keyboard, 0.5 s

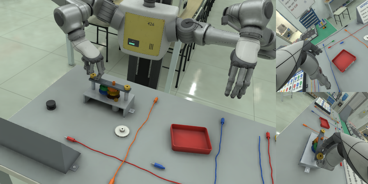R -125 521 768, -1 100 1, 82 1 -57, 27, tips 15 28 133, 26 72 135, 7 72 135, -11 45 63. L 348 402 615, 0 100 0, 27 0 96, 104, tips 9 10 133, 25 -112 135, 6 -113 135, -11 -113 131. Camera 648, 7 61 79, 99 -11 0

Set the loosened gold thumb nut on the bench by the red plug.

R> d2 w1 e47 x1 ring 0 -1 5
